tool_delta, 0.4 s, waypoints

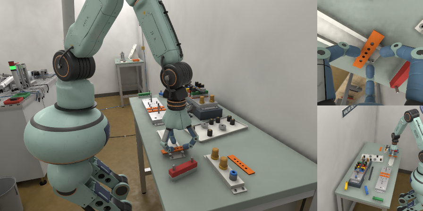R 46 364 550, -1 100 0, 28 0 -96, 38, tips 0 -27 133, 24 14 133, -23 13 133. Base. Camera 390, -2 35 94, 100 4 0

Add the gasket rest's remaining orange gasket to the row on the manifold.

R498501503499501500509t500496500i504502500m496503500 B500500500
